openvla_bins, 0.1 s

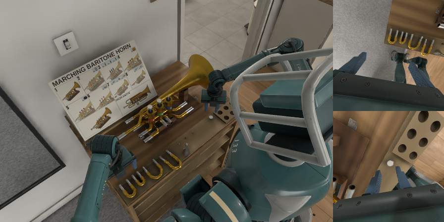R 218 -8 1197, 3 60 80, 99 7 -9, 37. L -159 220 831, 3 60 80, 77 -53 36, 110. Base. Camera 1037, -3 -60 -80

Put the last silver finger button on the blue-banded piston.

128 130 130 129 128 126 87 128 128 128 128 128 128 255 128 128 128
